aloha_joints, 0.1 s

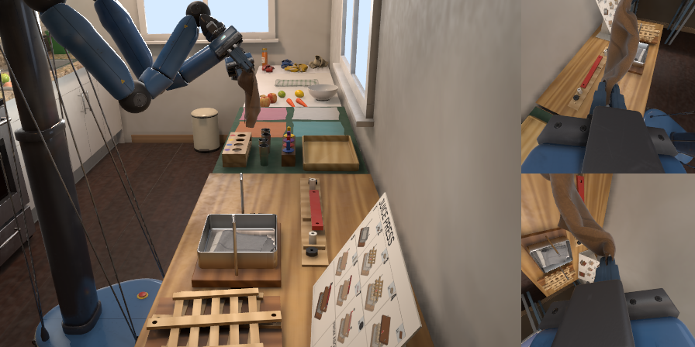R joints -34 27 114 -43 -106 -95, 581 -50 453, 67 -34 -66, 74 35 57, 2. L joints 9 16 105 59 -97 -69, 569 105 367, 29 -81 -51, -96 -24 -17, 12. Torso joints 842. Base. Camera 662 -1465 709, -3 92 -40, 100 2 -3
[0.163, 0.285, 1.828, 1.022, -1.697, -1.206, 0.13, -0.599, 0.465, 1.990, -0.752, -1.857, -1.655, 0.02, 0.842, 0.000, 0.000, 0.000]

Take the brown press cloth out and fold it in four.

[0.164, 0.287, 1.816, 1.029, -1.694, -1.205, 0.07, -0.615, 0.472, 1.959, -0.801, -1.844, -1.672, 0.00, 0.842, 0.000, 0.000, 0.000]
